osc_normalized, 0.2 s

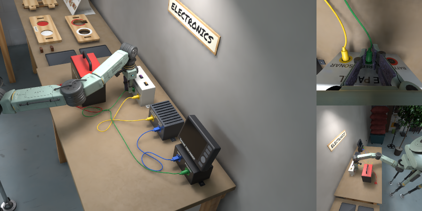R 890 21 57, 5 0 -100, -5 100 0, 15. Base. Camera 333 -1230 1146, 39 65 -66, 89 -44 10

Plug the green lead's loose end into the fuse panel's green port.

[-0.049, 0.004, 0.007, -0.002, 0.039, 0.005, 0.56, 0.002, 0.000, 0.000]
